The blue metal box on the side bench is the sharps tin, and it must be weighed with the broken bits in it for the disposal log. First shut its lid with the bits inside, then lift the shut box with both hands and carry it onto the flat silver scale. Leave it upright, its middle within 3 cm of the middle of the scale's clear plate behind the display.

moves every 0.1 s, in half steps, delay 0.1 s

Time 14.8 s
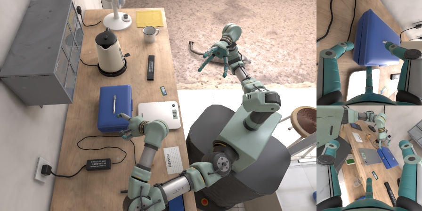C558 R567688423446524419416491553142t500418647i571541647m429541647e625737481 L465720359437564544448423537084t500550646i543475647m456475647e486701267

L527502490
L517500494
hold
hold
hold
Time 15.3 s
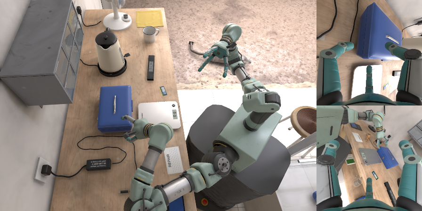C558 R567688423446524419416491553142t500418647i571541647m429541647e625737481 L469721357438564545448423538084t500550646i543475647m457475647e487701266

Lt500512500i491505500m506503500
Lt500509502i487508501
Lt500517499i487508500
Lt500515499i488507500
Lt500515498
Lt500511499
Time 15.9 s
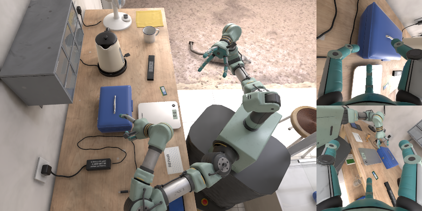C558 R567688423446524419416491553142t500418647i571541647m429541647e625737481 L469721357438564545448423538081t500568647i529483647m462478647e487701266

Lt500510499
Lt500509498
Lt500509497
Lt500510497
hold
